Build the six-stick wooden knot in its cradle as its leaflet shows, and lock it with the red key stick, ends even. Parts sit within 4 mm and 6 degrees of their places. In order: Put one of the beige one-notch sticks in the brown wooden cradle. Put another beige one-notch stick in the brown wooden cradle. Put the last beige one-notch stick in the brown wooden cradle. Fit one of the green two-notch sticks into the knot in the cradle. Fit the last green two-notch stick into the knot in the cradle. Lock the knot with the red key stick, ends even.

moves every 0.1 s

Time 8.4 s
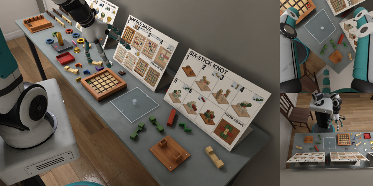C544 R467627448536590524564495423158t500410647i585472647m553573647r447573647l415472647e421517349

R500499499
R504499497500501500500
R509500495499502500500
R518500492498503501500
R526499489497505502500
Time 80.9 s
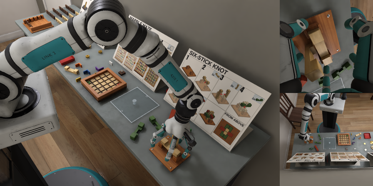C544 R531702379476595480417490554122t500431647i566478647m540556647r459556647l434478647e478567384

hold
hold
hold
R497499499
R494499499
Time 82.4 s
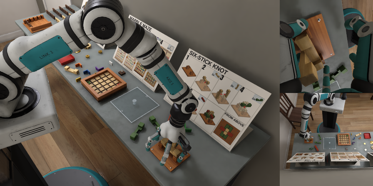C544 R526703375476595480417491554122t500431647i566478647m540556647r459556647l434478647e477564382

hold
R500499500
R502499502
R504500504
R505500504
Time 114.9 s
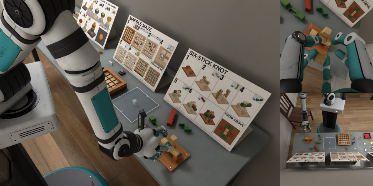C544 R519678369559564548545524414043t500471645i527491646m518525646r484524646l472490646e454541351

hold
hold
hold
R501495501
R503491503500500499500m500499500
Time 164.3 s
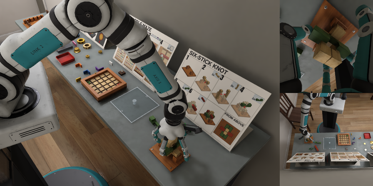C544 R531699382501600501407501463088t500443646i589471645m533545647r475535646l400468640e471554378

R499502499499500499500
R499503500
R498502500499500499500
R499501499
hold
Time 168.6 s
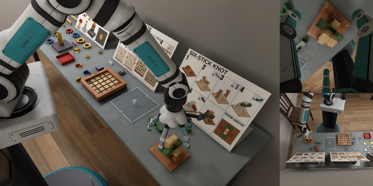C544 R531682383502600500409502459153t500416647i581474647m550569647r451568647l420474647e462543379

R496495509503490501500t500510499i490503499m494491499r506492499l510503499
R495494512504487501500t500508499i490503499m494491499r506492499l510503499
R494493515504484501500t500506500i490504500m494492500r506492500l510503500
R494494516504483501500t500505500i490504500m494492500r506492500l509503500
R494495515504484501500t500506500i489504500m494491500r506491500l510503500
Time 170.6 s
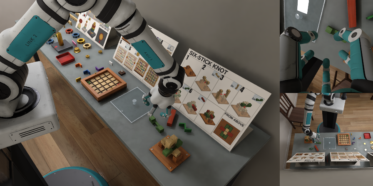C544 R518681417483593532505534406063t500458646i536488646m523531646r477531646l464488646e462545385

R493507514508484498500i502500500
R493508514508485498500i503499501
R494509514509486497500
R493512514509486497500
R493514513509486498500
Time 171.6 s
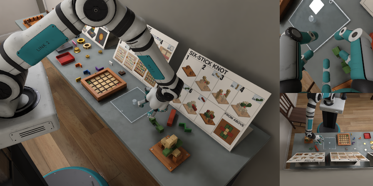C544 R513692430473585545544553427065t500459646i539487647m524533646r476533646l461487646e471556389

hold
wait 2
R499504499
R499510499
R500517498
R501521498500501500500
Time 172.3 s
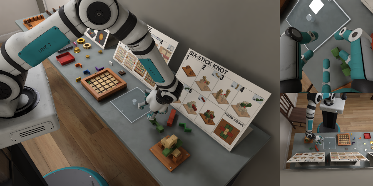C544 R513697429473585545544553427065t500459646i539487647m524533646r476533646l461487646e473559390

R500522499
R499519499
R499516499
R499513499
R499510499
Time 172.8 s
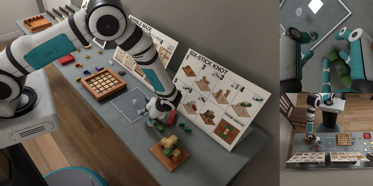C544 R513707429473585545543553427065t500459646i539487647m524533646r476533646l461487646e477567390

R500506499
hold
R499500500
hold
hold
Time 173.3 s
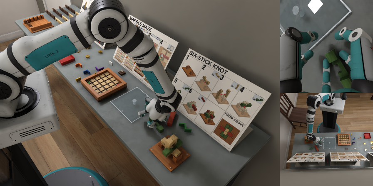C544 R513709429473585545543553427065t500459646i539487647m524533646r476533646l461487646e478568390

R499499499t500501500i498501500m500499500r500499500l501501500
Rt500505500i495502500m498497500r502496500l504502500
Rt500508500i492503500m495494500r505494500l507503500
Rt500510500i495502500m494492500r506492500l509503500
Rt500504500i495502500m498497500r503497500l504501500
Rt500503500i496501500m498497500r502497500l504501500
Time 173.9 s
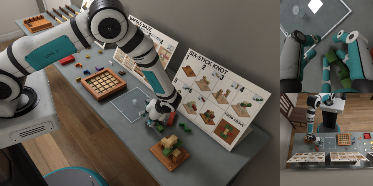C544 R513709429473585545543553427049t500468646i532489647m520527646r481527646l468490646e478568390

Ri497501499m499499499r501499499l502500499
hold
Rt500502499i498501499m498498499r502498499l502501499
hold
hold
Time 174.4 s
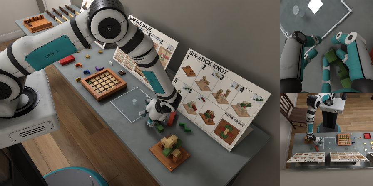C544 R513709429473585545543553427045t500470646i528491646m519525646r481525646l472491645e478568390

Ri499500500l501500500
hold
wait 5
R500495499
R500490498
R501484496
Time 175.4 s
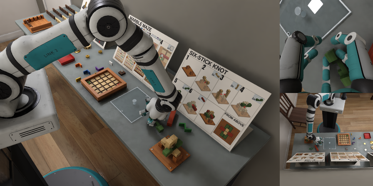C544 R513706429473585545543553427045t500471645i528491646m519525646r481524646l472491645e477567390

R502479495
R503474494
R503472492
R504470490
R506469489
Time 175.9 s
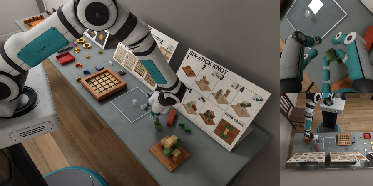C544 R515692425473585546543553427044t500471645i528491646m519525646r482524646l472491645e472558387

R506469489
R505472489
R504478492
R502486495
R501493497
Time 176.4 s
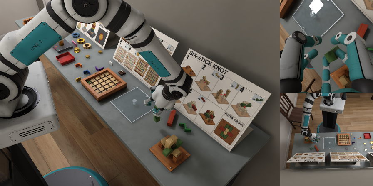C544 R518680420473585545543553427044t500471645i528491646m519525646r482524646l472491645e468551384

hold
hold
hold
hold
R500494498
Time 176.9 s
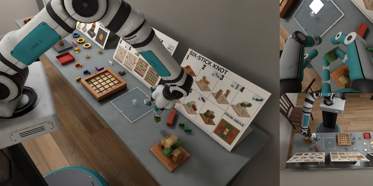C544 R518680420473585545543553427044t500471645i528491646m519525646r482524646l472491645e468551384

R502488495501500499500
R505481490501501498500
R508475486501501497500
R513470480500501496500
R516469474500501497500
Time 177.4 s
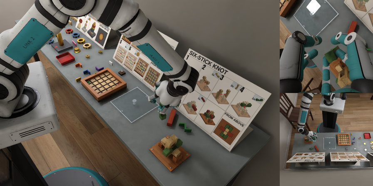C544 R522669414478586547545552427044t500471645i528491646m519525646r482524646l472491645e463545380

R520472468501502497500
R523477464500502498500
R524485461500502499500
R525492460500502500500
R524500458499502501500
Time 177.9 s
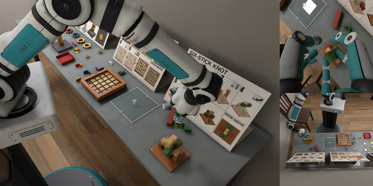C544 R537659392482586548543551425044t500471645i528491646m519525646r482524646l472491645e464546371

R522506458
R521512458499502501500
R519518460499502502500
R517525463499501502500
R515529467500501502500
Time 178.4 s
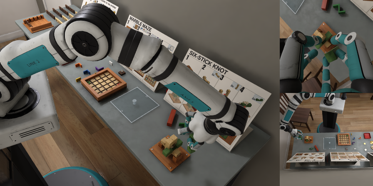C544 R548669371480586547539552424044t500471645i528491646m519525646r482524646l472491645e474561360

R511531473500501502500
R508532479500501502500
R505528487
R502522492
R500514497500500500500
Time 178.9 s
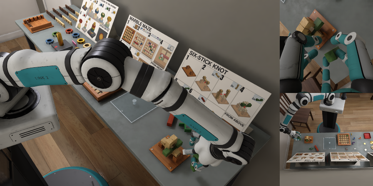C544 R552684362478585548537553424044t500471645i528491646m519525646r482524646l472491645e481579354

R499507500
R499502501
hold
hold
hold
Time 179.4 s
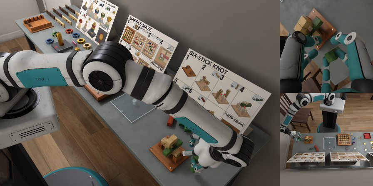C544 R552686362477585548537553424044t500471645i528491646m519525646r482524646l472491645e481581354

hold
hold
hold
R498499501
hold
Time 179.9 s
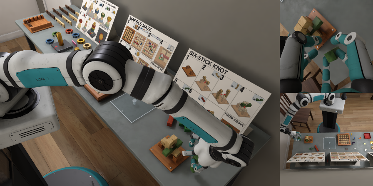C544 R552686362478585548537553424044t500471645i528491646m519525646r482524646l472491645e481580354

hold
hold
R499502501
R499505503500500501500
R499508503
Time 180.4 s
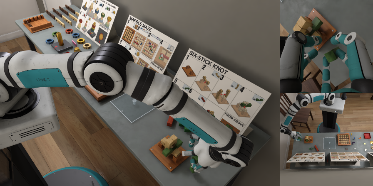C544 R552687363477584548536554424044t500471645i528491646m519525646r482524646l472491645e481582354

R499509502
R498507501
R498506501
R499505501
R499503501
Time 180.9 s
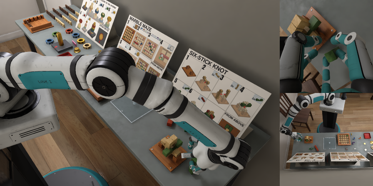C544 R552691363477584548536554424044t500471645i528491646m519525646r482524646l472491645e482585354

R499500500
R499499499
R500500499
hold
R499499500
hold
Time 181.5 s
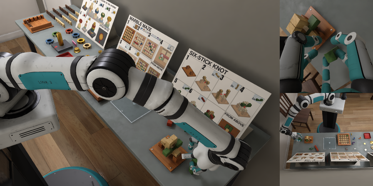C544 R552692363477584548536554424044t500471645i528491646m519524645r482524646l472491645e483586354

hold
hold
Rt500499500i501500500m499500500r501500500l499500500
Rt500494501i506498501m502504501r498505501l494498501
Rt500488501i512496501m506509501r494510501l488496501
Rt500487501i513496501m507511501r493511501l487496501
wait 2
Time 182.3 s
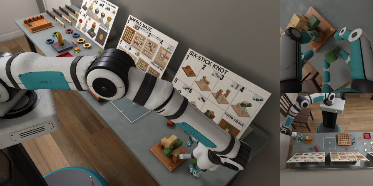C544 R552692363477584548536554424068t500457647i540487647m525534647r475534647l460487647e482585354

hold
hold
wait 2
R499496500
R499492500
R499487500500501498500
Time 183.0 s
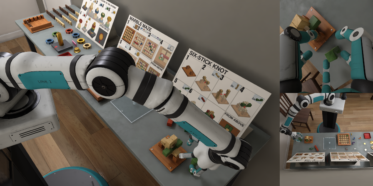C544 R552690363477585548536553424072t500456647i542487647m526536647r474535647l458486647e482585354

R500483501501502496500
R501480502504505492500
R502479502505509487500
R504481502504513482500
R505485502501517478500
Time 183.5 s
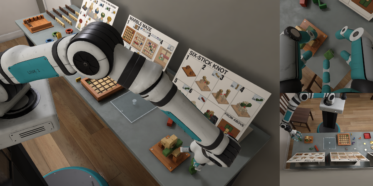C544 R555681364501584555536551422072t500456647i542487647m526536647r474535647l458486647e476568353

R506492501496519477500
R505499499491520479500
R502507496487518484500
R499513495486515489500
R497517496488511494500
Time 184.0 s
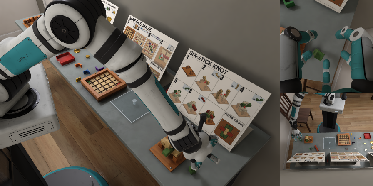C544 R558683361546584530519524405072t500456647i542487647m526536647r474535647l458486647e467552358

R497518497490507497500
R498516499494503499500
R498512500
R499507500
R499504500
